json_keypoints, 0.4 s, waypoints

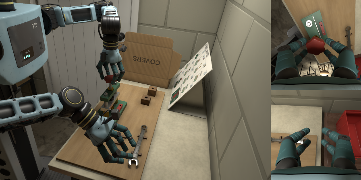R 533 -287 992, 76 -9 -65, -11 -99 0, 29, tips 19 -22 131, 19 23 131, -19 23 131, -19 -23 131. L 418 44 1052, 0 0 -100, 83 -55 0, 46, tips 18 31 131, 19 -31 131, -19 -31 131, -19 31 131. Base. Camera 563 -669 1443, -4 85 -52, 99 9 7
{"right": {"points": [442.2, -277.1, 1070.0, 535.9, -263.1, 992.4, 530.5, -311.7, 992.5], "thumb": [18.8, -22.5, 130.8], "index": [18.6, 22.6, 131.2], "middle": [-18.6, 22.7, 130.6], "ring": [-18.6, -22.5, 131.0]}, "left": {"points": [417.7, 44.4, 1171.8, 445.3, 26.3, 1051.9, 390.7, 62.4, 1051.8], "thumb": [18.4, 30.9, 130.5], "index": [18.6, -30.8, 130.8], "middle": [-18.6, -31.3, 130.7], "ring": [-18.6, 30.8, 130.8]}, "base": [0.0, 0.0, 0.000]}

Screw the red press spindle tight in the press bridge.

{"right": {"points": [442.2, -277.0, 1070.3, 535.8, -263.0, 992.6, 530.4, -311.7, 992.7], "index": [18.6, 22.8, 131.2], "middle": [-18.6, 22.2, 130.6], "ring": [-18.6, -22.9, 131.0]}, "left": {"points": [418.0, 43.5, 1171.6, 446.2, 61.6, 1051.8, 390.7, 25.8, 1051.5], "thumb": [18.3, 31.1, 130.5], "index": [18.6, -31.5, 130.9], "middle": [-18.6, -32.1, 130.7], "ring": [-18.6, 31.6, 130.8]}}
